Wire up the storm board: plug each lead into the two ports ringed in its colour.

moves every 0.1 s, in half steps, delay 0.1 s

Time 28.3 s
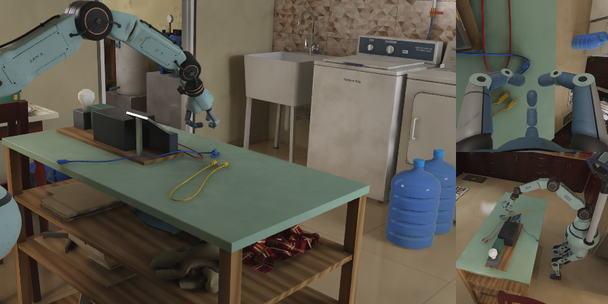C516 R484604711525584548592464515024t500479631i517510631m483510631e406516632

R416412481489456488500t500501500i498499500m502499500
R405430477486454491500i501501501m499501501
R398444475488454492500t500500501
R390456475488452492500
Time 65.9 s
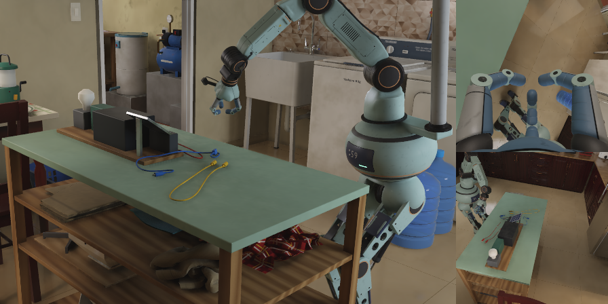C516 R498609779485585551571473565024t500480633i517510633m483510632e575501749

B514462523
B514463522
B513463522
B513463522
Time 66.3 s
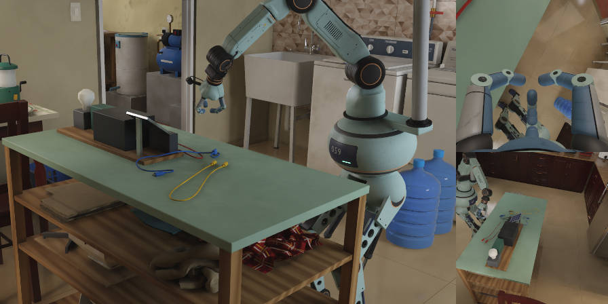C516 R481609781481585550566473570024t500480633i517510633m483510632e562501757

B513464522
B513465521
B512466520
B511467519
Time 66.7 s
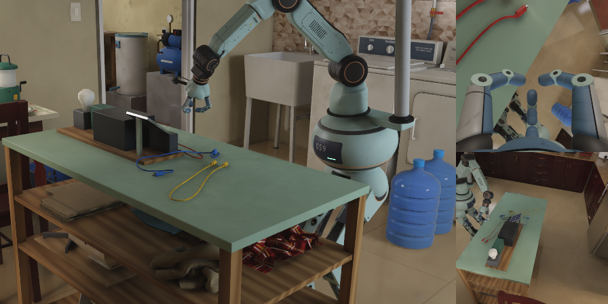C516 R469609782479585548562473574024t500480633i517510633m483510632e549501763

B511468519
B511470518
B511471517
B510472517
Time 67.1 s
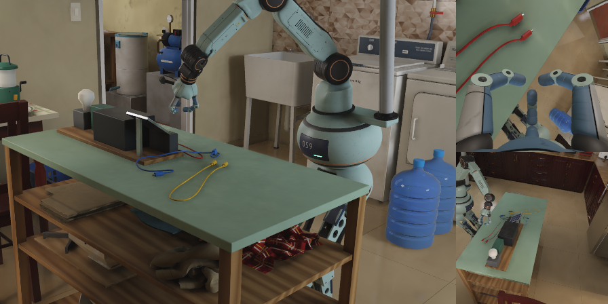C516 R455609782475585547557473578024t500480633i517510633m483510632e538501768

B509474516
B509475515
B508475514
B508477513
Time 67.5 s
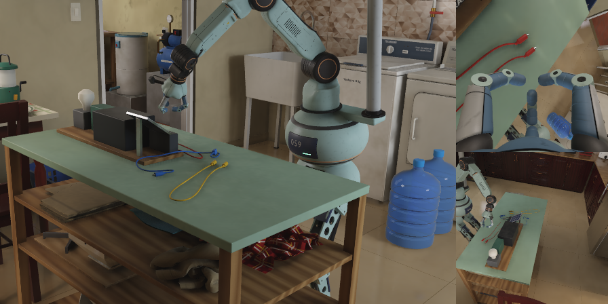C516 R445609781473585546553473581024t500480633i517510633m483510632e528501771

B507480512
B507481512
B506482511
B505484509
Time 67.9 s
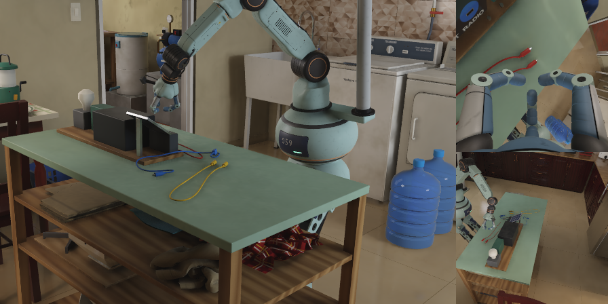C516 R437609781471585545550473583024t500480633i517510633m483510632e520501774

B505486508
B504488507
B504490506
B503491505
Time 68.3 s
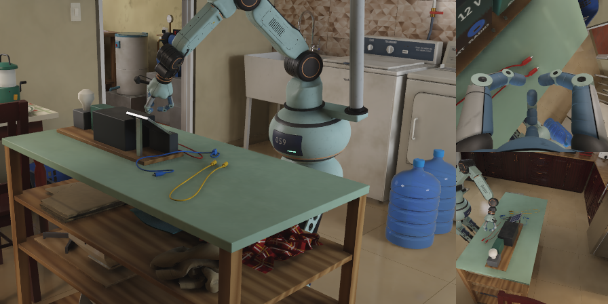C516 R431609780470585544548473584024t500480633i517510633m483510632e514501775

B502493505
B502495503
B501497502
hold
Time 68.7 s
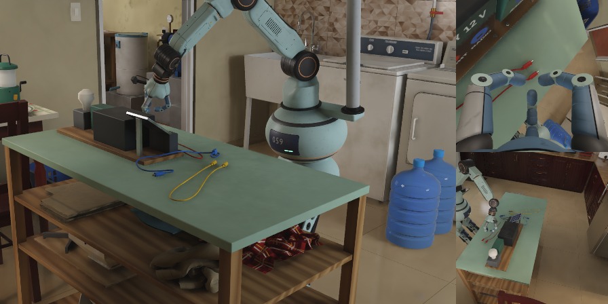C516 R429609780470585544547473584024t500480633i517510633m483510632e512501776

hold
R500516503
R498534507500502500500
R498548510
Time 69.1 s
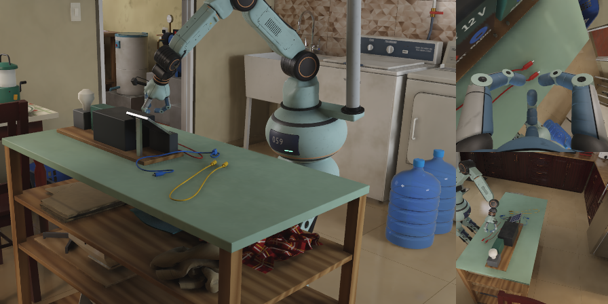C516 R429611780470585544547473584024t500480633i517510633m483510632e511502776

R498554510500502500500
R499548508500504500500
R501538507
R500522506
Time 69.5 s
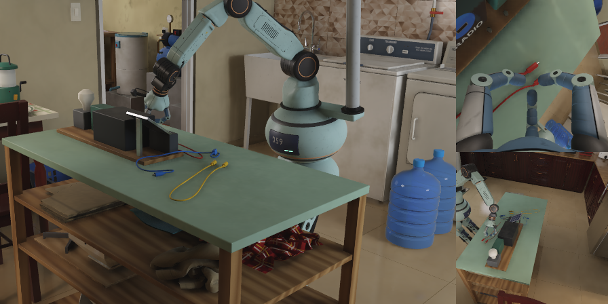C516 R429621782471585544549473583024t500480633i517510633m483510632e506508775

hold
R500500500
hold
hold
R497510505
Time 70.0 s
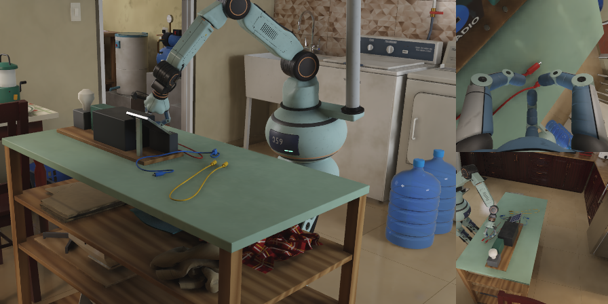C516 R429624783471585544549473583024t500480633i517510633m483510632e505509774

R494522511500502500500
R490534516500504500500
R489540521
R489532521499502501500
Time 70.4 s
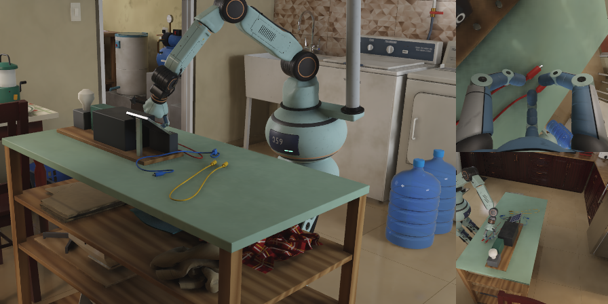C516 R427630785472585545550473582024t500480633i517510633m483510632e502512775

R490522519
R492512515
R495506510
R497504505
